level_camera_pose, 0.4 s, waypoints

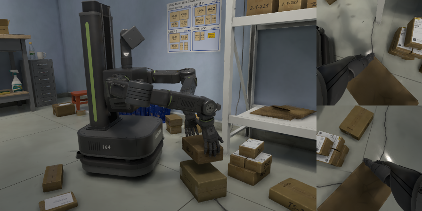R 221 413 1030, -10 70 71, 37 69 -62, 22, tips 58 74 73, 26 105 94, 5 112 100, -17 105 95, -38 90 82. L 195 413 1118, 33 69 -64, 5 -69 -72, 23, tips 57 -74 72, 27 -107 93, 5 -113 99, -17 -107 95, -38 -91 81. Base. Camera 673, -1 22 97, 100 3 0
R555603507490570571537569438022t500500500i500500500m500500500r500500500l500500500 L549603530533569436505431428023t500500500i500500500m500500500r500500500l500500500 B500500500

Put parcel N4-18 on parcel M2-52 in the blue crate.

R555582511491568573536571439008i499492505m500496502r501496503l502493503 L548582530538568437510430430007i499510506m500505503r501507503l502508505
